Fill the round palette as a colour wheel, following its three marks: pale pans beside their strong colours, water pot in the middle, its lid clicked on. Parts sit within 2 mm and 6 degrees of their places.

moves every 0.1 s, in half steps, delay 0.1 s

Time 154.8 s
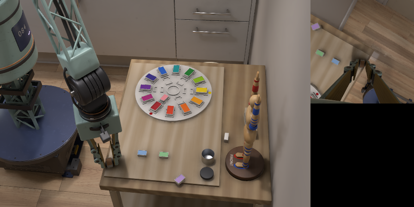C549 R448771434500600500403500477023e417580473

hold
hold
R500488500500500500494
R500470500
R507460510500498500500
R524468524
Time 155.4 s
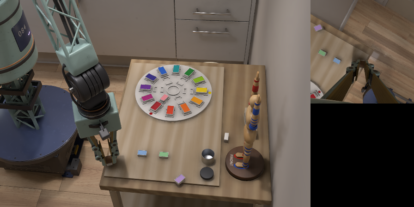C549 R448768434500600500403500477018e416578474

R545478547501496502500
R565482567
R578482582500494500500
R582486589502494499500
R582488591504494499500
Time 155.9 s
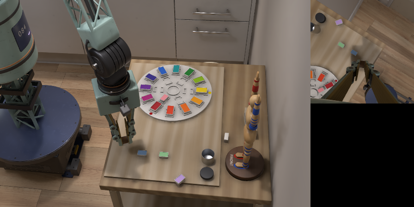C549 R461762448499600499404499473018e424572487

R584492590504494499500
R586494590501494498500
R586498590501494498500
R584502590503494497500
R584506590503494497500
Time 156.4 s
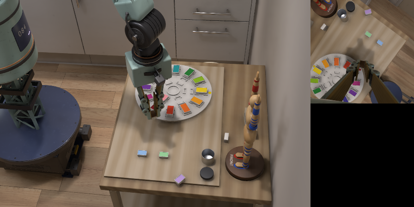C549 R486760474499600499405498468018e438571505

R581508585503494497500
R572510577501494498500
R557514561
R541514542503498497500
R524518524503498497500
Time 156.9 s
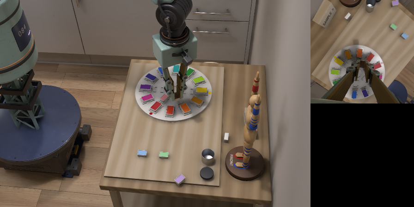C549 R505762494498600499407498463018e451576521

R509520510
R500520500
R499514496
R499508498
hold
